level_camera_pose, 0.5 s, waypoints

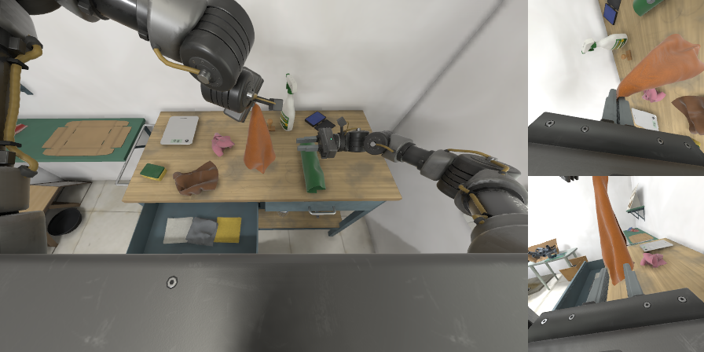R 135 502 440, -100 7 -1, -1 0 100, 27. L -36 327 450, 13 67 73, -48 69 -54, 2. Base. Head 0 59. Camera 1573, 0 86 52, 100 0 0
R534626360400507499499500600027 L491582362513567573452569446002 B500500500 E500500

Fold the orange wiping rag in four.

L492581364510564576427557462000 E501499
